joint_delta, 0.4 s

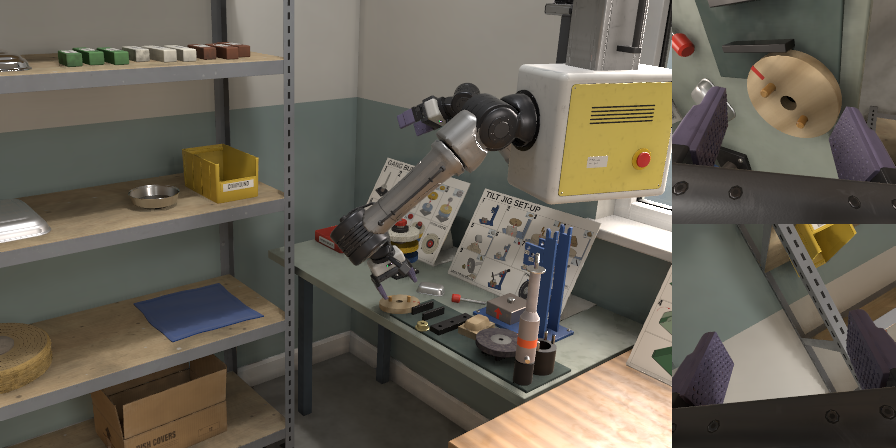R joints 49 -11 -47 99 20 -76 40, 526 204 503, 57 66 -49, -57 75 35, 94. L joints 7 48 -37 98 69 -62 21, 373 284 84, 2 -45 -89, 1 89 -45, 85. Torso joints 455. Base. Camera -1289 994 888, 90 -28 -33, -29 -96 2

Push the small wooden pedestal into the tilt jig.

L527497458528379503452500 B500500500
